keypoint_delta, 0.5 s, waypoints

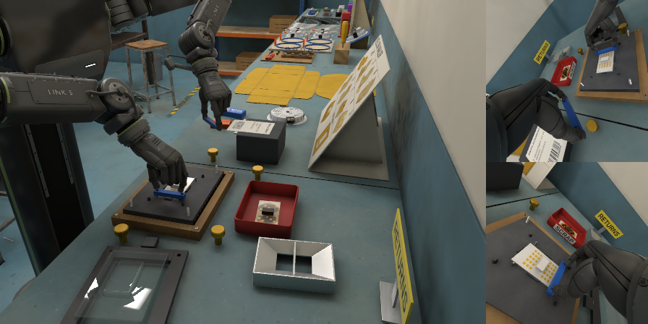R -154 412 667, 0 100 0, 96 0 -26, 26, tips 13 12 105, 13 65 105, 6 37 62, -8 33 55, -18 32 50. L -77 357 877, 0 100 0, -50 0 86, 43, tips 14 -1 104, 12 -76 106, 6 -38 53, -8 -36 47, -18 -35 43. Base. Camera 473, 0 47 88, 100 1 0

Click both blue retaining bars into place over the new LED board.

R500502501505500498496500500t500502500i500497500m500500500r499500500l501500499 L500500500508500487492500513t499483500i501516500m500500501r500500500l500500500 B500500500
